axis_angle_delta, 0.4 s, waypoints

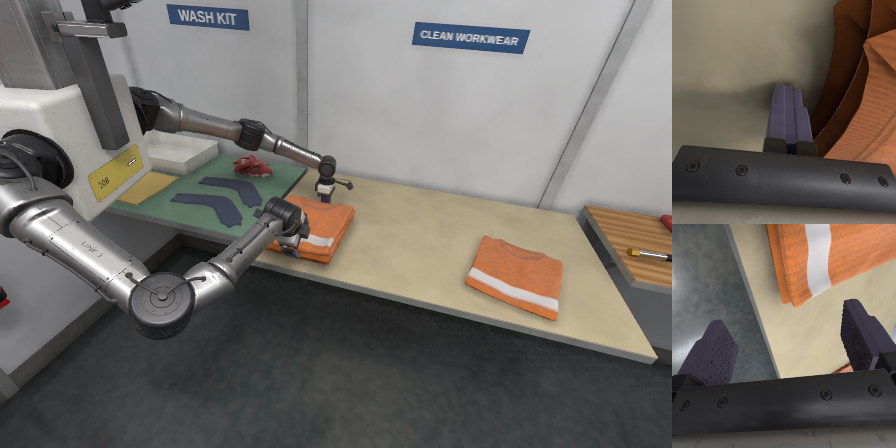R 544 16 972, 13 56 -82, 18 80 57, 94. L 606 480 818, 0 -2 -100, -25 -97 2, 0. Base. Camera 654 -749 1555, 0 82 -57, 100 3 5

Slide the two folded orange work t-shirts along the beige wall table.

right position: -0.1 0.0 0.0
left position: -0.1 0.0 0.0; rotation: -0.85 0.42 0.31 0.1
base: -0.3 -0.7 0.0
